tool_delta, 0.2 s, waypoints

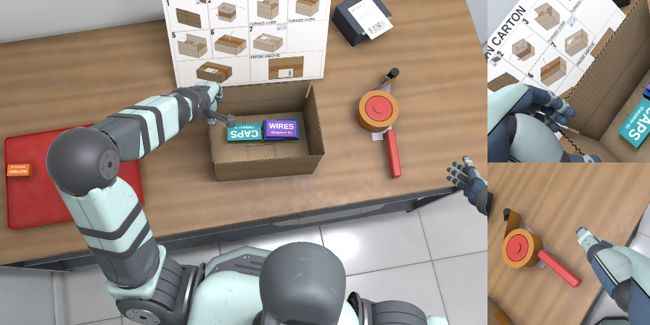R 449 1001 250, -81 36 46, 54 77 34, 24, tips 46 87 62, 22 120 82, 4 127 88, -15 121 82. L -59 992 389, 13 98 -17, -14 -15 -98, 48, tips 13 -10 104, 17 -71 106, 3 -71 105, -10 -71 102. Base. Camera 1222, 1 97 26, 100 -1 0

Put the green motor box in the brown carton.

R500500500500500500501t500500500i500499501m500502497r500500500 L437514492499498507502t500502500i500501500m500500500r500499500 B500500500
